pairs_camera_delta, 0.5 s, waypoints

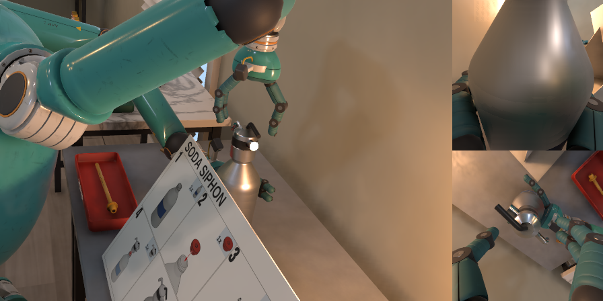R 41 -58 925, -13 88 46, -91 -29 29, 88, tips 0 -53 146, 12 51 147, -12 52 147. L 39 104 985, 64 47 -61, -75 19 -63, 125, tips 0 75 145, 12 -67 147, -12 -67 147. Base. Camera 646, 15 -88 -46

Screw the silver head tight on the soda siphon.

R: position x=-38 y=-52 z=-65 rotation rx=+1.2 ry=-7.8 rz=-3.9 grip=+3 thumb thumb_x=+0 thumb_y=-1 thumb_z=+0 index index_x=+0 index_y=+2 index_z=+0 middle middle_x=+0 middle_y=+2 middle_z=+0 | L: position x=-29 y=-32 z=+25 rotation rx=+0.0 ry=+0.1 rz=+0.0 grip=-3 thumb thumb_x=+0 thumb_y=-3 thumb_z=+1 index index_x=+0 index_y=+0 index_z=+0 middle middle_x=+0 middle_y=+0 middle_z=+0
